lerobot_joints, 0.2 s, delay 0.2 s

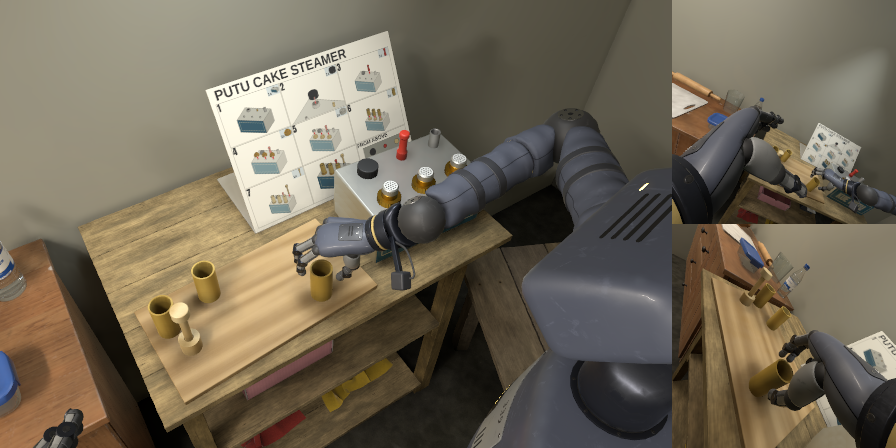R joints 74 62 -91 133 28 -52 57, 486 -145 82, 29 5 -95, 82 51 28, 54, tips 15 13 125, 24 81 125, 6 81 125, -10 40 66, -22 39 59. L joints 28 42 48 133 100 -97 74, 350 292 401, 22 -92 -32, -97 -18 -15, 96, tips 15 12 123, 21 -106 124, 4 -106 125, -13 -107 122, -28 -104 102. Torso joints 622. Camera 133 315 859, 38 -54 -75, -80 -59 2
{"right_j1.pos": 74.4, "right_j2.pos": 62.1, "right_j3.pos": -90.6, "right_j4.pos": 132.9, "right_j5.pos": 27.8, "right_j6.pos": -52.2, "right_j7.pos": 57.3, "right_grip.pos": 56, "right_thumb_x.pos": 14.7, "right_thumb_y.pos": 12.6, "right_thumb_z.pos": 124.5, "right_index_x.pos": 24.1, "right_index_y.pos": 81.2, "right_index_z.pos": 125.2, "right_middle_x.pos": 5.9, "right_middle_y.pos": 81.2, "right_middle_z.pos": 124.8, "right_ring_x.pos": -9.8, "right_ring_y.pos": 40.0, "right_ring_z.pos": 65.9, "right_little_x.pos": -21.8, "right_little_y.pos": 38.6, "right_little_z.pos": 59.2, "left_j1.pos": 28.4, "left_j2.pos": 42.4, "left_j3.pos": 48.4, "left_j4.pos": 133.3, "left_j5.pos": 100.2, "left_j6.pos": -96.7, "left_j7.pos": 73.6, "left_grip.pos": 100, "left_thumb_x.pos": 15.0, "left_thumb_y.pos": 12.0, "left_thumb_z.pos": 123.1, "left_index_x.pos": 21.1, "left_index_y.pos": -105.7, "left_index_z.pos": 124.2, "left_middle_x.pos": 4.0, "left_middle_y.pos": -106.2, "left_middle_z.pos": 125.3, "left_ring_x.pos": -12.6, "left_ring_y.pos": -106.9, "left_ring_z.pos": 121.5, "left_little_x.pos": -28.2, "left_little_y.pos": -104.4, "left_little_z.pos": 102.2, "t1.pos": 621.8}

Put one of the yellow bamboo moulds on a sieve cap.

{"right_j1.pos": 73.1, "right_j2.pos": 61.7, "right_j3.pos": -90.8, "right_j4.pos": 132.4, "right_j5.pos": 26.0, "right_j6.pos": -51.7, "right_j7.pos": 57.9, "right_grip.pos": 39, "right_thumb_x.pos": 14.7, "right_thumb_y.pos": 20.7, "right_thumb_z.pos": 124.6, "right_index_x.pos": 24.1, "right_index_y.pos": 72.4, "right_index_z.pos": 125.2, "right_middle_x.pos": 5.8, "right_middle_y.pos": 74.1, "right_middle_z.pos": 124.8, "right_ring_x.pos": -9.9, "right_ring_y.pos": 40.2, "right_ring_z.pos": 65.2, "right_little_x.pos": -21.6, "right_little_y.pos": 38.6, "right_little_z.pos": 59.3, "left_j1.pos": 28.4, "left_j2.pos": 42.4, "left_j3.pos": 48.4, "left_j4.pos": 133.3, "left_j5.pos": 100.3, "left_j6.pos": -96.7, "left_j7.pos": 73.6, "left_grip.pos": 100, "left_thumb_x.pos": 15.0, "left_thumb_y.pos": 12.0, "left_thumb_z.pos": 123.1, "left_index_x.pos": 21.1, "left_index_y.pos": -105.6, "left_index_z.pos": 124.2, "left_middle_x.pos": 4.0, "left_middle_y.pos": -106.2, "left_middle_z.pos": 125.3, "left_ring_x.pos": -12.6, "left_ring_y.pos": -106.9, "left_ring_z.pos": 121.5, "left_little_x.pos": -28.2, "left_little_y.pos": -104.4, "left_little_z.pos": 102.2, "t1.pos": 621.8}
